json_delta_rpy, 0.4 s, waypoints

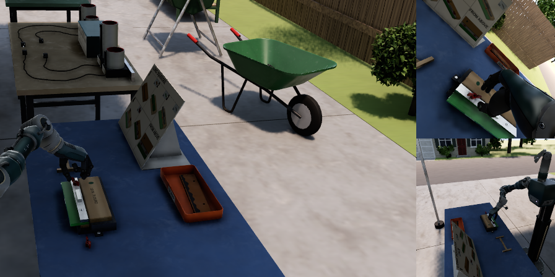R 453 -121 87, 7 -1 -100, 99 13 7, 29, tips 15 25 125, 23 68 125, 7 69 126, -10 40 65, -22 39 57. Base. Camera 266 -1697 999, 34 84 -43, 94 -33 8

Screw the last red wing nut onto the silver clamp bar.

{"arm": {"position": {"x": -2.9, "y": -152.6, "z": 6.7}, "rotation": {"roll": -2.7, "pitch": -7.5, "yaw": 7.9}, "thumb": {"thumb_x": -0.2, "thumb_y": 0.4, "thumb_z": 0.0}, "index": {"index_x": 0.0, "index_y": 0.1, "index_z": 0.0}, "middle": {"middle_x": 0.0, "middle_y": 0.1, "middle_z": 0.0}, "ring": {"ring_x": -0.1, "ring_y": 0.0, "ring_z": 0.6}, "little": {"little_x": 0.4, "little_y": 0.0, "little_z": 1.8}}, "base": {"forward": 0.0, "left": 0.2, "turn_left": 0.0}}
